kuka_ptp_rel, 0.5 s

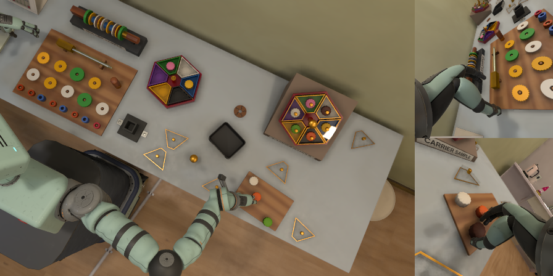R joints 88 123 -113 105 69 -52 110, 346 -666 33, 0 0 -100, 33 -94 0, 41, tips 13 12 104, 20 66 105, 6 66 105. L joints 49 91 -25 103 135 -75 -13, 511 335 148, 0 0 -100, -55 84 0, 68, tips 13 1 104, 20 -79 105, 6 -80 105. Torso joints 151. Base. Camera 304 -505 1279, 15 5 -99, 46 -89 2

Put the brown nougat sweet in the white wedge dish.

R: PTP_REL {A1 -0.29, A2 -0.46, A3 -0.39, A4 -0.17, A5 -0.68, A6 0.54, A7 0.68}
R: GRIP(30.3)
R: SET_thumb({thumb_x -0.1, thumb_y 6.0, thumb_z -0.1})
R: SET_index({index_x 0.0, index_y -5.2, index_z 0.0})
R: SET_middle({middle_x 0.0, middle_y -5.3, middle_z 0.0})
L: GRIP(67.9)
